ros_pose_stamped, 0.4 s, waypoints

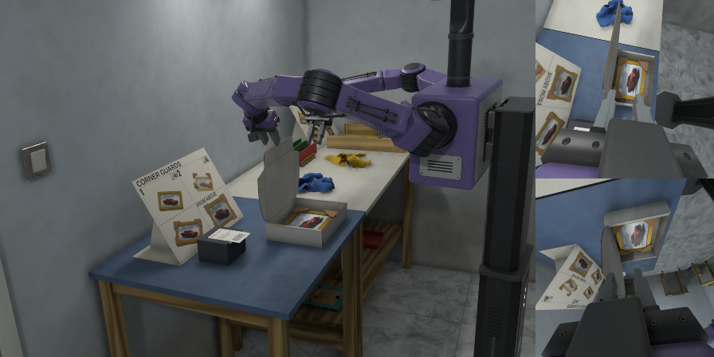R 613 -210 266, -7 64 -77, -99 -12 -1, 30. L 571 158 358, 8 -64 -77, -99 -12 0, 30. Base. Camera -304 1522 757, 52 -80 -31, -84 -53 -5
right_pose: {position: {x: 0.6132, y: -0.2099, z: 0.2657}, orientation: {x: -0.703, y: 0.624, z: 0.253, w: 0.229}}
right_gripper: {position: 0.0299}
left_pose: {position: {x: 0.5708, y: 0.1577, z: 0.3579}, orientation: {x: 0.702, y: -0.624, z: 0.257, w: 0.227}}
left_gripper: {position: 0.0296}
base: {forward: 0.0000, left: 0.0000, turn_left: 0.000}

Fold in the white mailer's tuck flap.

right_pose: {position: {x: 0.6562, y: -0.1757, z: 0.2387}, orientation: {x: -0.705, y: 0.621, z: 0.257, w: 0.227}}
right_gripper: {position: 0.0329}
left_pose: {position: {x: 0.6179, y: 0.1389, z: 0.3290}, orientation: {x: 0.707, y: -0.620, z: 0.254, w: 0.226}}
left_gripper: {position: 0.0326}
